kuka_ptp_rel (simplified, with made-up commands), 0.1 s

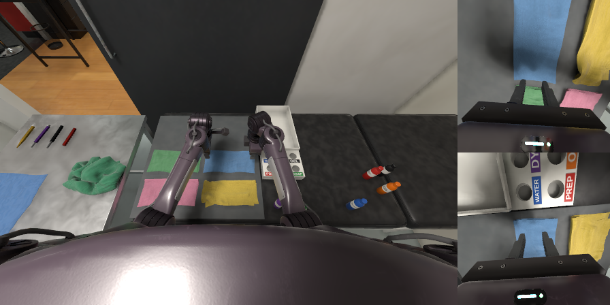R joints 16 -6 -9 82 -19 -99 -61, 521 -102 86, 0 0 -100, -100 -1 0, 35. L joints 17 -3 -18 82 15 -99 94, 522 103 86, 0 -1 -100, -100 0 0, 33. Torso joints 738. Base. Camera 125 1 736, 52 1 -85, 1 -100 0

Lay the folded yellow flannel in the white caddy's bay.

R: PTP_REL {A1 -2.30, A2 0.16, A3 -0.37, A4 2.66, A5 -0.22, A6 -0.44, A7 0.37}
L: PTP_REL {A1 -2.08, A2 0.76, A3 -0.87, A4 2.63, A5 0.45, A6 -0.42, A7 0.34}
